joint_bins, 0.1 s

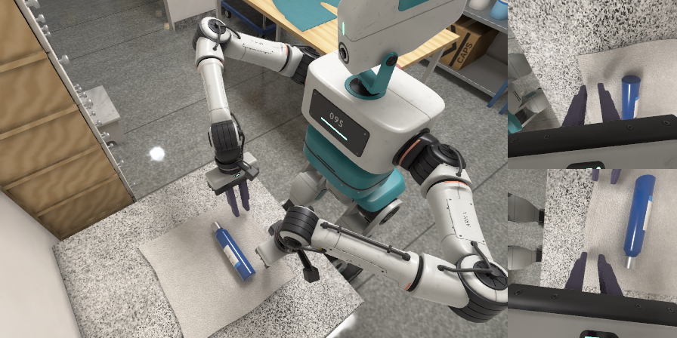R joints 118 22 -114 99 -61 64 -23, 439 -21 39, 0 21 -98, 100 -1 0, 23. L joints 106 45 -99 106 108 -79 -31, 441 143 39, 0 -21 -98, 100 -1 0, 23. Torso joints 304. Base. Camera 660 368 817, -34 -50 -80, -82 57 0

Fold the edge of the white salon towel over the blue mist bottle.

126 128 126 129 126 125 129 47 125 128 126 129 125 131 128 47 128 128 128 128
